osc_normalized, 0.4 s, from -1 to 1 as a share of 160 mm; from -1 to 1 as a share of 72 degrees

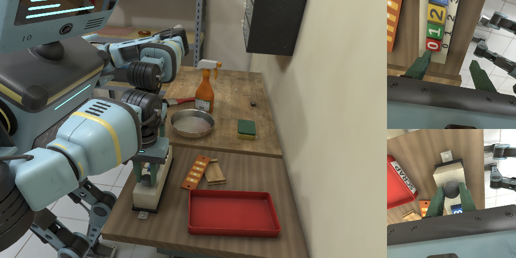R 449 -141 92, 0 -1 -100, -100 -8 0, 28. L 396 12 100, 0 0 -100, -100 -9 0, 75. Base. Camera 655 -587 563, -16 82 -55, 97 22 4

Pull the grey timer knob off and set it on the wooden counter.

[0.001, -0.020, 0.170, 0.000, 0.000, 0.000, 0.67, 0.000, 0.000, 0.000, 0.000, 0.000, 0.000, -0.36, 0.000, 0.000, 0.000]
